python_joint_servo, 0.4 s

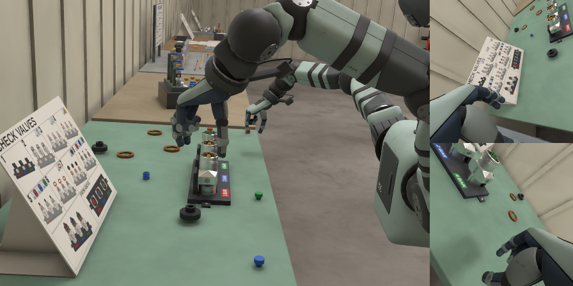R joints 156 65 -2 53 36 -54 -101, 444 -636 79, 1 0 -100, 96 27 0, 18, tips 12 18 105, 13 61 105, 5 37 62, -8 34 55. L joints 162 35 28 65 59 -62 -90, 504 346 316, -1 0 -100, -82 57 1, 66, tips 13 0 105, 20 -79 106, 5 -78 106, -8 -34 55. Torso joints 621. Base. Camera 409 1093 547, 10 -95 -29, -99 -12 5
right.servo_j([2.722, 1.131, -0.030, 0.928, 0.621, -0.935, -1.768])
right.gripper.move(0.018)
right.move_thumb(0.012, 0.018, 0.105)
right.move_index(0.013, 0.061, 0.105)
right.move_middle(0.005, 0.037, 0.062)
right.move_ring(-0.008, 0.034, 0.055)
left.servo_j([2.822, 0.619, 0.488, 1.131, 1.028, -1.077, -1.569])
left.gripper.move(0.066)
left.move_thumb(0.013, 0.000, 0.105)
left.move_index(0.020, -0.079, 0.106)
left.move_middle(0.005, -0.078, 0.106)
left.move_ring(-0.008, -0.034, 0.055)
torso.move(0.621)
base.move(0.000, 0.000, 0.000)

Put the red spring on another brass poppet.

right.servo_j([2.697, 1.183, -0.043, 0.888, 0.594, -0.904, -1.754])
right.move_thumb(0.013, 0.018, 0.105)
right.move_ring(-0.008, 0.034, 0.056)
